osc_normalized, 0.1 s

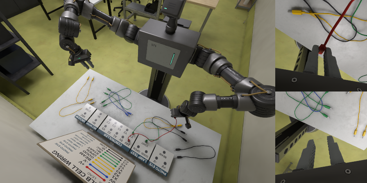R 406 -395 333, -19 21 -96, 50 -82 -27, 26. L 385 244 151, -13 -14 -98, 46 -89 6, 13. Base. Camera 787 137 946, -49 -22 -84, -45 89 3

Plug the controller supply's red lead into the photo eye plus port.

[0.000, 0.000, 0.000, 0.000, 0.000, 0.000, 0.54, 0.074, 0.123, 0.022, 0.074, -0.138, -0.007, 1.00, 0.000, 0.000, 0.000]
